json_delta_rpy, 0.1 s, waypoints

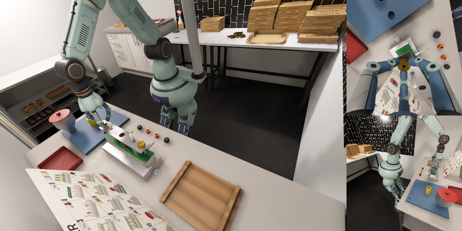R 450 30 969, 0 0 -100, -49 87 0, 23, tips 0 -20 146, 16 10 146, -18 9 146. Base. Camera 633 653 1397, -54 -53 -65, -58 79 -17

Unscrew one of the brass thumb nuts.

{"arm": {"position": {"x": -0.9, "y": 0.2, "z": 0.9}, "rotation": {"roll": 0.0, "pitch": 0.0, "yaw": 7.5}, "grip": 0.06, "thumb": {"thumb_x": 0.0, "thumb_y": 13.0, "thumb_z": -6.0}, "index": {"index_x": -14.9, "index_y": -10.7, "index_z": -9.0}, "middle": {"middle_x": 16.9, "middle_y": -5.9, "middle_z": -8.9}}, "base": {"forward": -0.2, "left": -0.4, "turn_left": 0.0}}
